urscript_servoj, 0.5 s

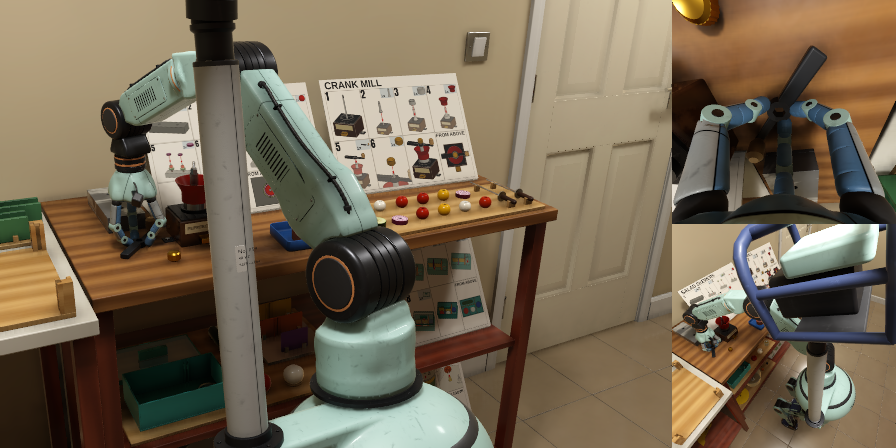R joints -17 35 73 -4 62 -33, 553 164 14, 0 -1 -100, 63 78 -1, 20, tips 0 -26 146, 13 8 146, -11 7 146. Torso joints 192. Base. Camera -824 517 600, 80 -48 -37, -50 -86 4
servoj([-0.2882, 0.6041, 1.2803, -0.0690, 1.0812, -0.5709])
rq_move(218)
set_thumb([0.000, -0.026, 0.146])
set_index([0.013, 0.008, 0.146])
set_middle([-0.011, 0.007, 0.146])
set_torso([0.192])
set_base([0.000, 0.000, 0.0000])

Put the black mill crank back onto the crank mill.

servoj([-0.2926, 0.5537, 1.2233, -0.0667, 1.1873, -0.5745])
rq_move(245)
set_thumb([0.000, -0.014, 0.142])
set_index([0.001, 0.000, 0.139])
set_middle([0.001, -0.002, 0.139])
set_base([0.000, 0.000, 0.0001])
